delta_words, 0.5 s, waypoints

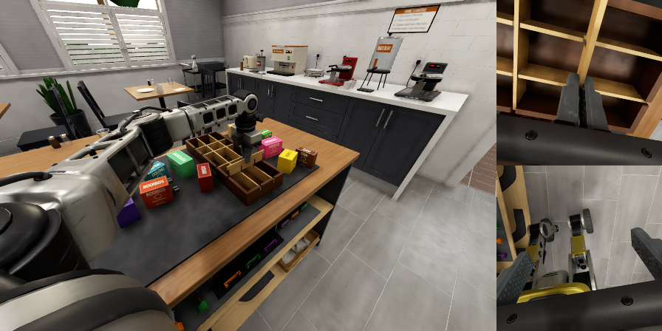R 291 203 13, 0 100 0, 81 0 -58, 110. L -7 362 549, 1 100 1, 64 0 -77, 4. Base. Head 35 35. Camera 469, 0 58 81, 100 0 0

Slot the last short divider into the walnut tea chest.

R right 0 L right 1 down 10 tipaway 0 close 2 B500500500
